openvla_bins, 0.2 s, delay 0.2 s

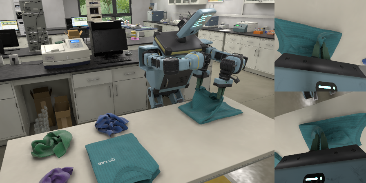R 444 -37 1563, -10 94 33, 92 -4 39, 6. L 525 35 1380, -10 94 33, -92 3 -39, 7. Base. Camera 1516, -3 -93 -37

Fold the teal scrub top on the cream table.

128 128 128 128 128 128 10 128 128 128 128 128 128 9 128 146 128
